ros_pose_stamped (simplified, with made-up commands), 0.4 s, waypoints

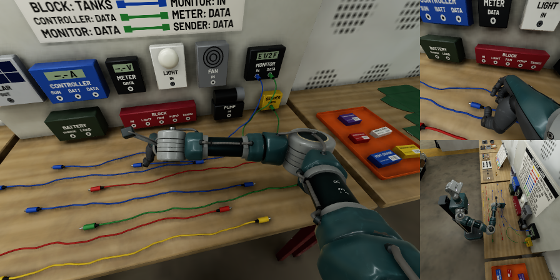R 563 112 44, 7 54 -84, 99 -14 -1, 15, tips 17 26 106, 17 68 107, 7 44 74, -10 40 66, -22 40 59. Base. Head -12 45. Camera 134 -19 520, 69 -15 -71, -21 -98 0
pose: {position: {x: 0.5628, y: 0.1121, z: 0.0438}, orientation: {x: -0.726, y: -0.626, z: -0.210, w: 0.191}}
gripper: {position: 0.0146}
thumb: {thumb_x: 0.0172, thumb_y: 0.0262, thumb_z: 0.1064}
index: {index_x: 0.0174, index_y: 0.0677, index_z: 0.1074}
middle: {middle_x: 0.0066, middle_y: 0.0439, middle_z: 0.0740}
ring: {ring_x: -0.0097, ring_y: 0.0401, ring_z: 0.0660}
little: {little_x: -0.0216, little_y: 0.0395, little_z: 0.0592}
base: {forward: 0.0000, left: 0.0000, turn_left: 0.000}
head: {pan: -0.210, tilt: 0.784}

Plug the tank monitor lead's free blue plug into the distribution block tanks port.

pose: {position: {x: 0.5622, y: 0.1165, z: 0.0327}, orientation: {x: -0.727, y: -0.625, z: -0.211, w: 0.191}}
gripper: {position: 0.0143}
thumb: {thumb_x: 0.0177, thumb_y: 0.0261, thumb_z: 0.1064}
index: {index_x: 0.0173, index_y: 0.0669, index_z: 0.1073}
middle: {middle_x: 0.0066, middle_y: 0.0439, middle_z: 0.0741}
ring: {ring_x: -0.0097, ring_y: 0.0402, ring_z: 0.0654}
little: {little_x: -0.0214, little_y: 0.0395, little_z: 0.0589}
